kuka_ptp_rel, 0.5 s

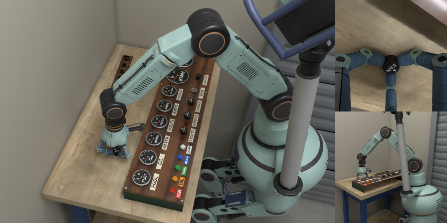R joints -23 29 98 -6 43 -61, 453 198 3, 0 0 -100, 3 100 0, 23, tips 0 -20 133, 17 10 133, -17 10 133. Torso joints 172. Camera 172 896 1084, 11 -65 -75, -97 -22 5

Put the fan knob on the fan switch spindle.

PTP_REL {A1 0.16, A2 -2.92, A3 0.59, A4 0.31, A5 2.30, A6 0.95}
GRIP(5.0)
SET_thumb({thumb_x 0.0, thumb_y 18.9, thumb_z -16.2})
SET_index({index_x -24.4, index_y -13.6, index_z -26.4})
SET_middle({middle_x 24.6, middle_y -14.1, middle_z -26.1})
